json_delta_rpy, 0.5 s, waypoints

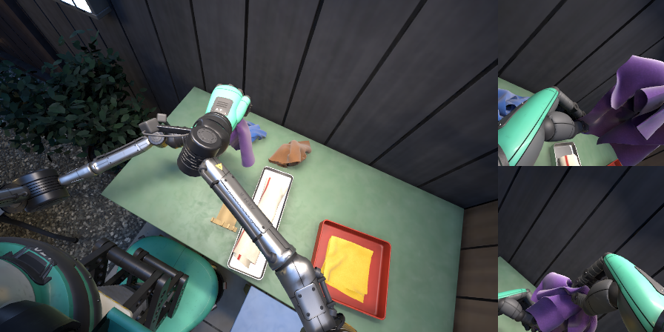R 538 -123 1129, 46 9 -89, 87 18 46, 0, tips 16 37 124, 23 51 126, 5 52 127, -13 47 122, -28 49 109. L 563 -119 972, -1 -100 -4, -100 1 0, 0, tips 15 -44 125, 21 -53 126, 3 -49 126, -13 -47 121, -27 -49 109. Base. Camera 238 -305 1560, 41 15 -90, 45 -89 5

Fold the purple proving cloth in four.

{"right": {"position": {"x": -0.1, "y": 0.1, "z": 0.1}, "rotation": {"roll": 0.1, "pitch": 0.2, "yaw": -0.6}, "thumb": {"thumb_x": 2.2, "thumb_y": 26.2, "thumb_z": -11.3}, "index": {"index_x": -4.1, "index_y": -16.0, "index_z": -7.1}, "middle": {"middle_x": -0.7, "middle_y": -9.9, "middle_z": -6.0}, "ring": {"ring_x": 0.1, "ring_y": 0.6, "ring_z": -0.2}, "little": {"little_x": 0.0, "little_y": 0.7, "little_z": 0.0}}, "left": {"position": {"x": -4.1, "y": 21.1, "z": 4.9}, "rotation": {"roll": 3.9, "pitch": -1.7, "yaw": -1.1}, "thumb": {"thumb_x": 2.8, "thumb_y": -25.1, "thumb_z": -10.7}, "index": {"index_x": -1.6, "index_y": 16.6, "index_z": -7.1}, "middle": {"middle_x": 1.2, "middle_y": 8.1, "middle_z": -4.7}, "ring": {"ring_x": 0.0, "ring_y": 0.1, "ring_z": 0.0}, "little": {"little_x": 0.1, "little_y": 0.0, "little_z": 0.0}}, "base": {"forward": 0.1, "left": -0.1, "turn_left": 0.0}}
